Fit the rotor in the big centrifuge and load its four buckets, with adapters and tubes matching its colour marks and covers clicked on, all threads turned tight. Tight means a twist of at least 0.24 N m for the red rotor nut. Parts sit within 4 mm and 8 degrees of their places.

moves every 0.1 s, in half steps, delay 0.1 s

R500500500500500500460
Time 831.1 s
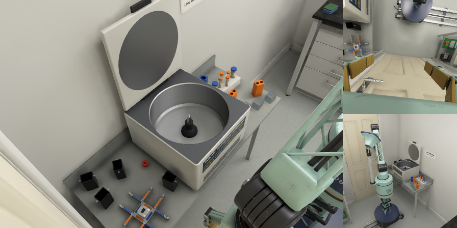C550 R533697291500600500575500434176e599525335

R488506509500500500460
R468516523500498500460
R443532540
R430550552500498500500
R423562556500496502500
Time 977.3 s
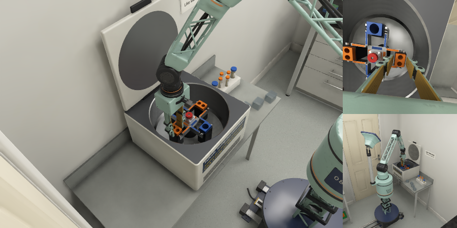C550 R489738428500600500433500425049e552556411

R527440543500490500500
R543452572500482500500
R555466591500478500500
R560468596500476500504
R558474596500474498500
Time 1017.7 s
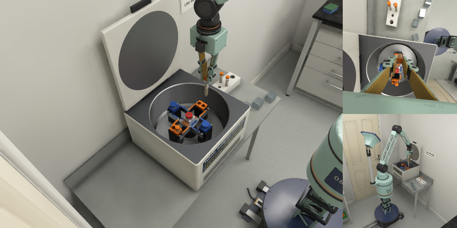C550 R523702463501600501574500433020e590529424

R494530490
hold
hold
hold
R500506498
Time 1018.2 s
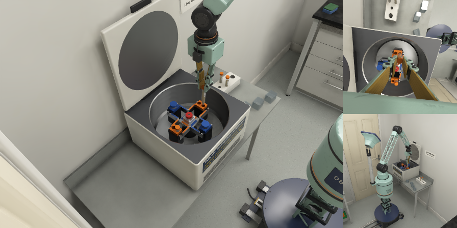C550 R522707461500600500574500433020e588531425

R500512500
R500516500
R500516500
R500518500
R500524500
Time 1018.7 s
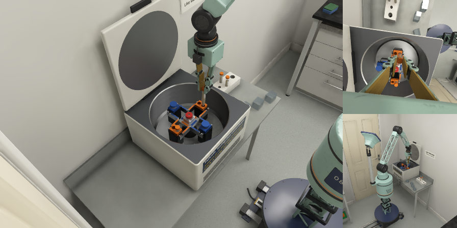C550 R522710461500600500574500433020e586532426

R500528500
R500534500
R500546500
R500560500
R500566500
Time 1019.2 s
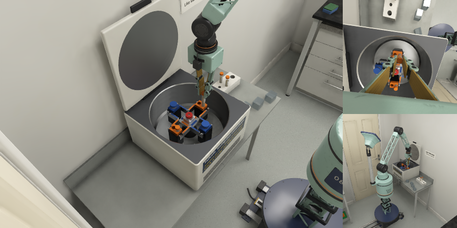C550 R522718461500600500574500433020e581536429

R500564500
R500552500
R500538500
R502518500
hold
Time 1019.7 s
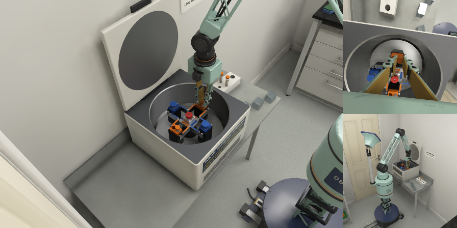C550 R522733461500600500574499433020e572545434

hold
hold
R500506500500500500515
hold
hold
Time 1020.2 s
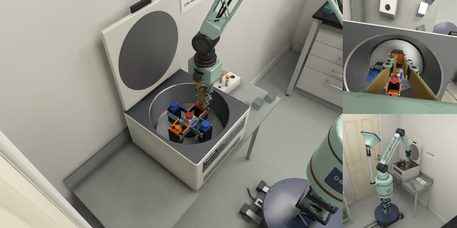C550 R522733461500600500574500433020e572545434

R500504500
hold
hold
hold
hold
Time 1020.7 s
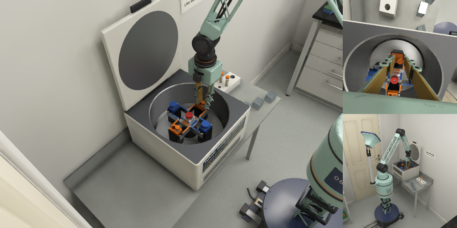C550 R522733461500600500574500433035e572545434

R500472500
R504448507500504500500
R523438532502516500500
R541452561500530500505
R550466577498538500500
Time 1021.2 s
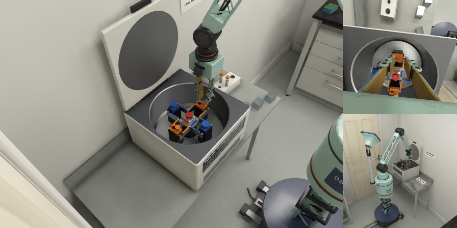C550 R525724465500600501569501427035e581538434

R553474582498540500500
R551486580500538498500
R549496579503538497500
R545504578503538497500
R542514576502538499500
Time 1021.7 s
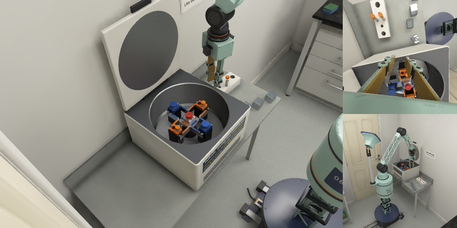C550 R538719486499600499539500408040e591537446

R540524575502538499500
R538532573502538499500
R537536572502538499500
R539536571502540499500
R538538573502540499500
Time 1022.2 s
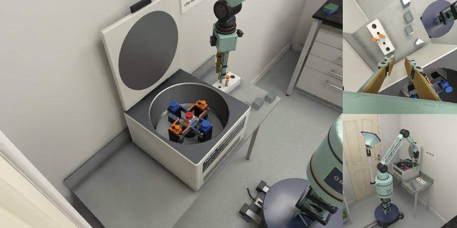C550 R548726505499600499506499400040e594544461

R538538573502538499500
R538540575502538499500
R540542575504538499500
R541546571504536499500
R536550566504534499500
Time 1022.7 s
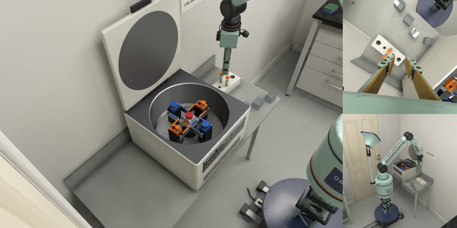C550 R559736524500600499471499404040e598554476

R525548549502526500500
R514540528504518501500
R506524512504508499500
hold
hold
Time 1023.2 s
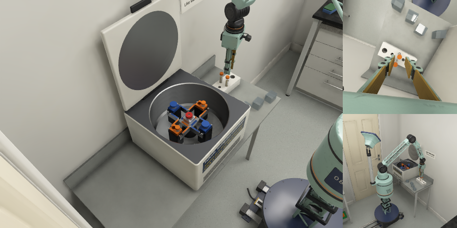C550 R563746533500600499454499411040e598560484

R500498498502500500500
hold
hold
R500522500
R500544502
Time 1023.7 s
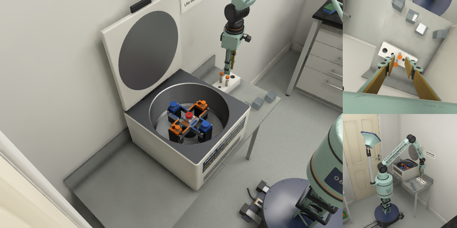C550 R563746533500600500454500411040e598560483

R500556502
R500550502
R500540500
R500532500
R500518498
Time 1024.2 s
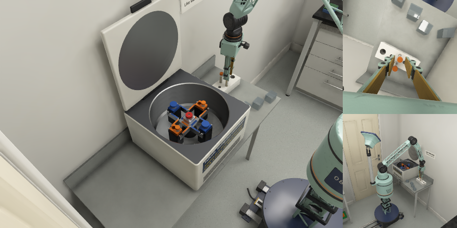C550 R563759534500600500454500411040e594570490

hold
hold
R500498500500500500460
hold
hold
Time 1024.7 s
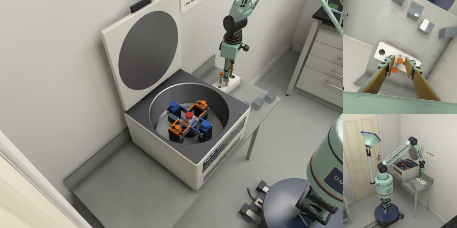C550 R563760533500600500454500411040e594570490

hold
hold
hold
hold
hold
R500478500
